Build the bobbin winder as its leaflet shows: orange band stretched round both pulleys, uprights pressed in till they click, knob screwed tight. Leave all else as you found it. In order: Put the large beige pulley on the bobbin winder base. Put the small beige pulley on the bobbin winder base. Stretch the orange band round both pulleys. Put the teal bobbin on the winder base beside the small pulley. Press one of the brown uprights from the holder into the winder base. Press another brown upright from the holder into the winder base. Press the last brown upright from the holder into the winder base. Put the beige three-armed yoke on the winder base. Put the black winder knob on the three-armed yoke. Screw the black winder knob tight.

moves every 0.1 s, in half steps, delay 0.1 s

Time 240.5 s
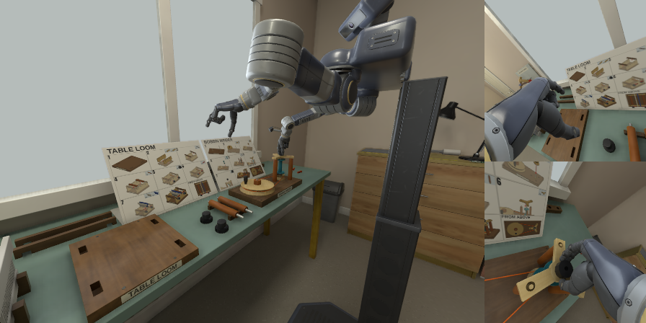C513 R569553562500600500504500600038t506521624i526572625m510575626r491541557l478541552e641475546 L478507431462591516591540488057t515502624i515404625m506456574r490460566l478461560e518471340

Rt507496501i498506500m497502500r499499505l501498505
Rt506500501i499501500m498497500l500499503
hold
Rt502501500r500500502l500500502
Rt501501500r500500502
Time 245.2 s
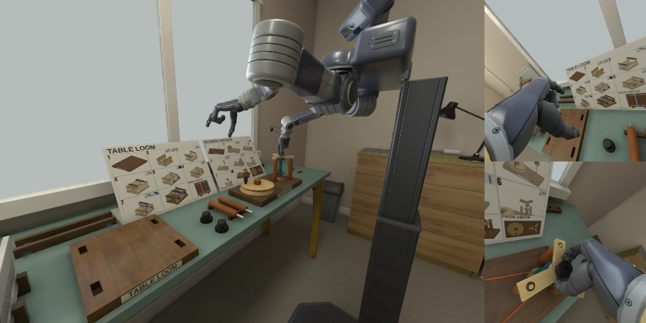C513 R569553562500600500504500600047t515516624i524578625m506577625r490540566l479539559e641475546 L478507431462591516591540488057t515502624i515404625m506456574r490460566l478461560e518471340

R502450499500486500500t500488500i500512500m500512500
R502444499500472500500i500511500
R504446499500456500500
R504452499498444501500e569496491
R504454499500440500500e568506489
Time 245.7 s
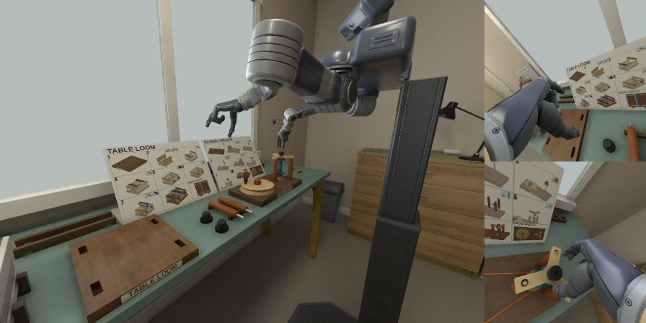C513 R568540562501600500483501599069t515505624i524589625m506589625r490540566l479539559e649467545 L478507431462591516591540488057t515502624i515404625m506456574r490460566l478461560e518471340

R502458499500444500500e555496487
R502466499501454502500e542494488
R502476499501468502500e528494490
R502488499500484500500
hold
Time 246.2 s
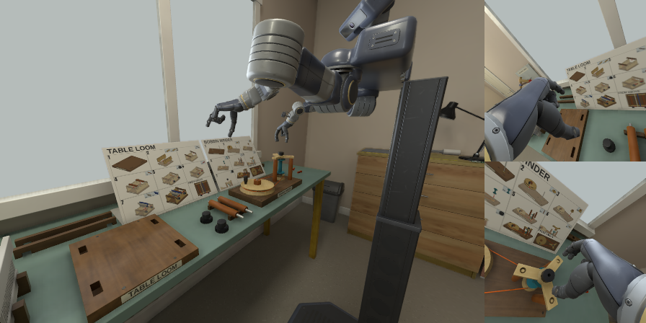C513 R569530562500600500440500580071t515504624i524589625m506589625r490540566l479539559e663466542 L478507431462591516591540488057t515502624i515404625m506456574r490460566l478461560e518471340

R501498497
hold
hold
hold
R504500499
